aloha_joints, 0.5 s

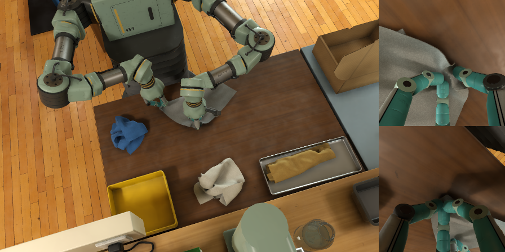R joints 101 17 -110 129 100 -76 40, 354 -8 835, 9 15 -99, -10 99 14, 1, tips 0 -7 145, 5 7 145, -6 7 145. L joints 83 31 -90 109 116 -107 -76, 460 111 816, 1 -1 -100, 99 -15 1, 11, tips 0 27 147, 6 -2 144, -6 -2 145. Torso joints 281. Base. Camera 1003 17 1953, -42 5 -91, 27 96 -7
[1.449, 0.537, -1.573, 1.902, 2.027, -1.862, -1.334, 0.07, 0.000, 0.027, 0.147, 0.006, -0.002, 0.144, -0.006, -0.002, 0.145, 1.765, 0.303, -1.921, 2.258, 1.751, -1.330, 0.694, 0.01, 0.000, -0.007, 0.145, 0.005, 0.007, 0.145, -0.006, 0.007, 0.145, 0.281, 0.000, 0.000, 0.000]

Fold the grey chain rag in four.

[1.444, 0.535, -1.576, 1.894, 2.034, -1.863, -1.339, 0.00, 0.000, 0.001, 0.141, 0.002, -0.001, 0.142, -0.002, -0.001, 0.142, 1.765, 0.303, -1.921, 2.258, 1.752, -1.330, 0.694, 0.00, 0.000, 0.004, 0.139, 0.002, 0.001, 0.143, -0.002, 0.001, 0.143, 0.280, 0.000, 0.000, 0.000]
